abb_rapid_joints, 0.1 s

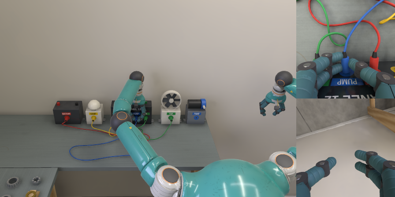R joints 138 106 -64 112 -78 108 151, 469 -388 139, 28 -11 -95, 38 92 0, 32, tips 0 -25 145, 12 24 147, -12 24 146. L joints 138 61 -82 57 -78 106 104, 648 268 55, -6 3 -100, 23 97 1, 8, tips 0 13 145, 12 -12 147, -12 -12 146. Torso joints 233. Base. Camera -592 439 905, 85 -16 -50, -18 -98 1
T_ROB_R: MoveAbsJ [138.1,105.6,-63.8,111.7,-77.9,108.4,151.3], vmax, fine, tool0;
T_ROB_R: g_MoveTo 32.0;
T_ROB_R: Set_thumb [0.0,-25.2,145.4];
T_ROB_R: Set_index [11.5,23.9,146.5];
T_ROB_R: Set_middle [-11.5,23.9,146.3];
T_ROB_L: MoveAbsJ [137.9,60.8,-82.4,56.8,-77.9,106.4,103.9], vmax, fine, tool0;
T_ROB_L: g_MoveTo 7.5;
T_ROB_L: Set_thumb [0.0,12.6,144.6];
T_ROB_L: Set_index [11.5,-12.1,146.7];
T_ROB_L: Set_middle [-11.5,-12.0,146.0];
Set_torso [232.9];
Set_base [0.0,0.0,0.0];

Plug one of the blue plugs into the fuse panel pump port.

T_ROB_R: MoveAbsJ [138.0,105.4,-64.0,111.4,-78.0,108.2,151.1], vmax, fine, tool0;
T_ROB_R: g_MoveTo 32.1;
T_ROB_R: Set_thumb [0.0,-25.9,145.8];
T_ROB_R: Set_index [11.5,25.1,146.8];
T_ROB_R: Set_middle [-11.5,23.9,146.1];
T_ROB_L: MoveAbsJ [138.0,59.5,-82.5,54.6,-78.4,105.8,103.1], vmax, fine, tool0;
T_ROB_L: g_MoveTo 0.0;
T_ROB_L: Set_thumb [0.0,-3.8,136.9];
T_ROB_L: Set_index [11.5,1.7,140.9];
T_ROB_L: Set_middle [-11.5,-0.8,141.5];
Set_base [0.3,0.0,0.0];
